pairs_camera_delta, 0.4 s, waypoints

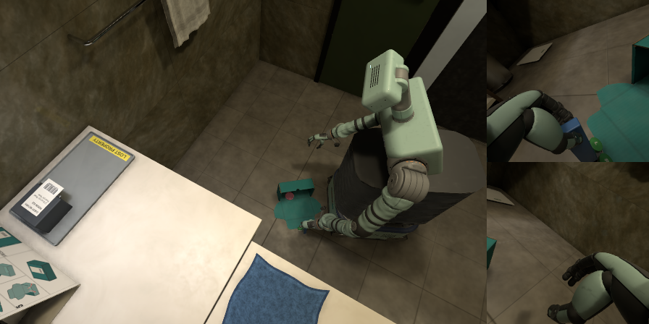R 436 -99 1746, -23 63 74, -93 -38 4, 40, tips 12 13 104, 18 66 105, 4 66 105. L 359 357 1634, 6 20 98, 98 -22 -2, 10, tips 13 -27 104, 18 -49 105, 4 -50 105. Base. Camera 1757, -2 -49 -87

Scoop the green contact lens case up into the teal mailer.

R: position x=+0 y=+0 z=+0 grip=+1 thumb thumb_x=+0 thumb_y=+0 thumb_z=+0 middle middle_x=+0 middle_y=+0 middle_z=+0 | L: position x=-1 y=-10 z=+1 rotation rx=+0.1 ry=+0.0 rz=+0.0 grip=-10 thumb thumb_x=+1 thumb_y=-21 thumb_z=-8 index index_x=-1 index_y=+13 index_z=-5 middle middle_x=+0 middle_y=+8 middle_z=-4 | base forward=+0 left=+0 turn_left=+0.0
